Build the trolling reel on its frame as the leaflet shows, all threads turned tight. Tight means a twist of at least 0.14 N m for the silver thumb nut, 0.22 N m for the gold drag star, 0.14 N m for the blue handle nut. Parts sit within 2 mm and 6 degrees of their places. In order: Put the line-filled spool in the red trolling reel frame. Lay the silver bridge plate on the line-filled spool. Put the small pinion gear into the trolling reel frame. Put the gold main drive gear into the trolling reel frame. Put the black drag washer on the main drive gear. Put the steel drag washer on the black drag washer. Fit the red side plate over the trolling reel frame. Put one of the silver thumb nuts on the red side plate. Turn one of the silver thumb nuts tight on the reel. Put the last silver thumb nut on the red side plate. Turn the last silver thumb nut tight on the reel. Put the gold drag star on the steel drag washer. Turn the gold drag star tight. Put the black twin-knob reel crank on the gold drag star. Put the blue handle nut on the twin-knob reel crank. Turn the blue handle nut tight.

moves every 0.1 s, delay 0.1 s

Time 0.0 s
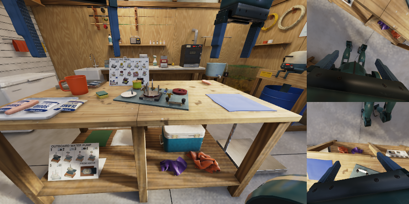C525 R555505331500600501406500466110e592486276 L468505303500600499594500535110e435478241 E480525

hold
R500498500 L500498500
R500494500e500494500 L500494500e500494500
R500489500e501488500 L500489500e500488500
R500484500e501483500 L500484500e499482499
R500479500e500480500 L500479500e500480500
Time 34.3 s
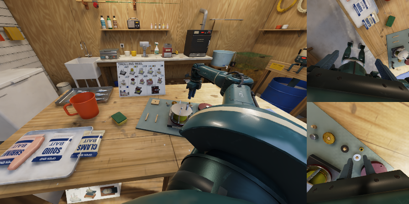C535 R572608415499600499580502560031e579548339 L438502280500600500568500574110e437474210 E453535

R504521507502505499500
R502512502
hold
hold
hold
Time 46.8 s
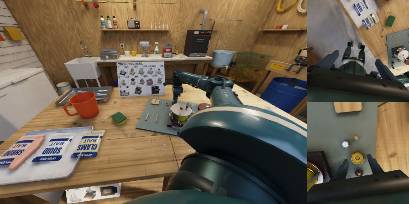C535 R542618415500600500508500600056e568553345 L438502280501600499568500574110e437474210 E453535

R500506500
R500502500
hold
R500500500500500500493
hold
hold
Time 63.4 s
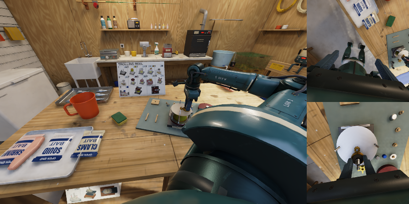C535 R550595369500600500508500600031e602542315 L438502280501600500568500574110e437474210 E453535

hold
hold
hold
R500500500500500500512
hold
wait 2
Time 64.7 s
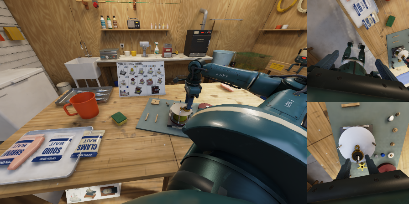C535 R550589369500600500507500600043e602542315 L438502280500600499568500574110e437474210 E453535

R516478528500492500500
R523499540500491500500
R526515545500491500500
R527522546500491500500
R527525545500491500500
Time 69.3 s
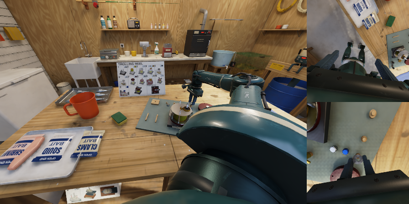C535 R572611407500600500471500596029e587545333 L438502280500600499568500574110e437474210 E453535

R485459474500509500500e519494482
R481464467500509500500e519497480 Le500500500
R479468463499509500500
R477471462499510501500
R477472461499510500500
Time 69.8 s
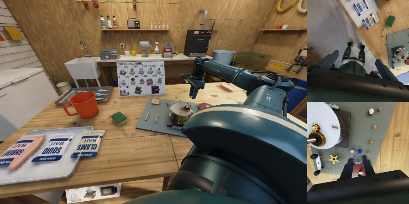C535 R564592394500600501485499599029e595543325 L438501280501600499568500574110e437474210 E453535

R477472460499510500500
R477474461499509501500
R478484463499509501500
R481496468499508500500
R488509480499505500500e504501494
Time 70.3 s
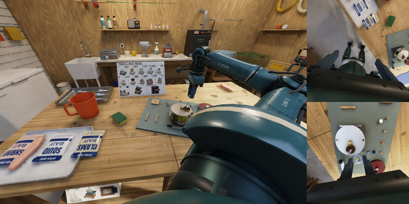C535 R552579372500600501504499600029e601541317 L438502280501600499568500574110e437474210 E453535

R495515492499503501500e502503497
R499512499
hold
hold
hold
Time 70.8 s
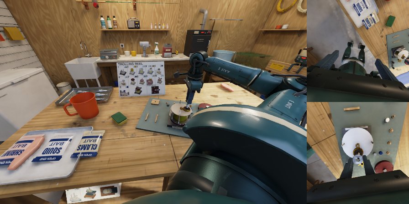C535 R550583368500600500508500600029e602542316 L438502280501600499568500574110e437474210 E453535

R500501500
R500503500
R501505501
R501506501
R500506500
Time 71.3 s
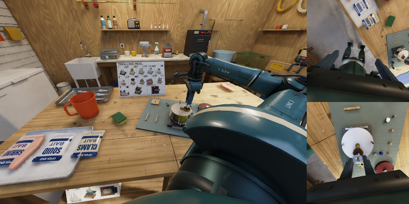C535 R550585369500600500508500600029e602542315 L438502280501600500568500574110e437474210 E453535

R500506499
R500505500
R500505500
R500505500
R500505500
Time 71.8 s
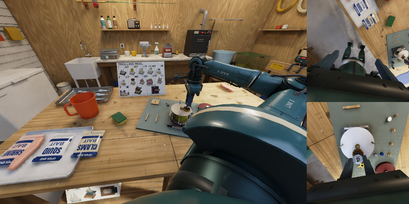C535 R550588368500600500508500600029e602542315 L438502280501600500568500574110e437474210 E453535

R500505500
R500506500
R500506500
R500506500
R500505500
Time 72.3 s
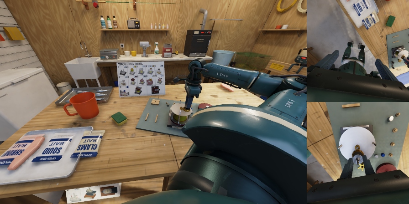C535 R550591368500600500508500600029e602541315 L438502280501600499568500574110e437474210 E453535

R500505500
R500505500
R500506500
R500506500
R500505500
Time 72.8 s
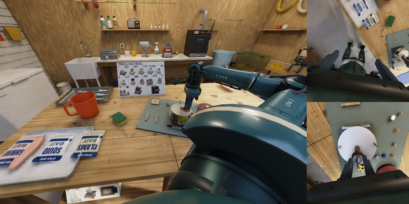C535 R550594368500600500508500600029e602541315 L438502280500600499568500574110e437474210 E453535

R500505500
R500500500
hold
hold
hold
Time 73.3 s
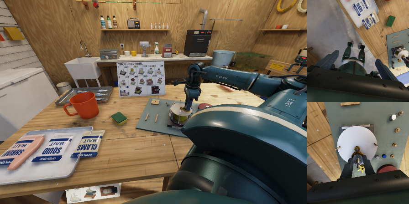C535 R550594368500600500508500600029e602541314 L438502280501600499568500574110e437474210 E453535

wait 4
R499501500
R500502500
R500502501
hold
R501502501
R501502500
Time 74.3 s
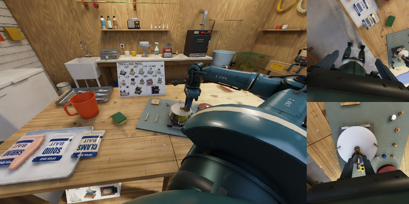C535 R550594369500600500508500600029e602541315 L438502280501600500568500574110e437474210 E453535

hold
R501501499
hold
R500501499
R499501499
hold
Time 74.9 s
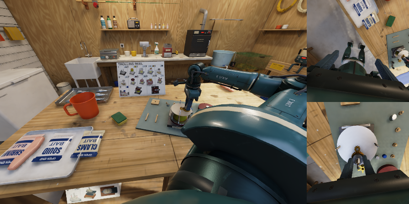C535 R550595368500600500508500600029e603541314 L438502280500600499568500574110e437474210 E453535

R499501500
R499501501
R499501501
R500501500
hold
hold
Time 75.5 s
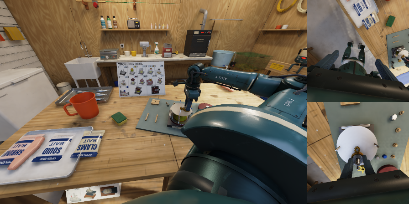C535 R550595368500600500508500600029e602541314 L438502280500600500568500574110e437474210 E453535

R500500500500500500514
hold
hold
hold
hold
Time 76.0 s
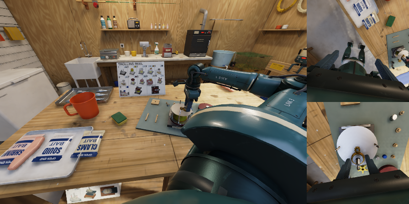C535 R550595368500600500508500600043e602541314 L438502280500600499568500574110e437474210 E453535

hold
R500490500
R501478501
R507466505
R514464509500500500497
R527482517
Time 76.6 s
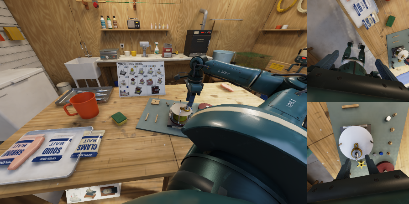C535 R553583370499600500508500600040e602541315 L438502280501600500568500574110e437474210 E453535

R538505523e502502497
R544521526
R543526526
R543528525
R542529525500500499497
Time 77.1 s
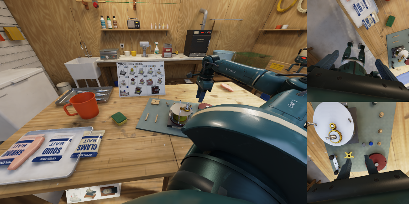C535 R572590382499600500508500600040e603541313 L438502280501600500568500574110e436474210 E453535

R542529525
R542529525
R539528524
R535526521
R525522515
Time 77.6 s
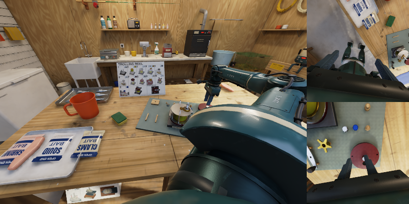C535 R595606395500600499508501600037e598542321 L438502280500600500568500574110e437474210 E453535

R515517510501501499500
R507510505
hold
hold
hold
R499507500
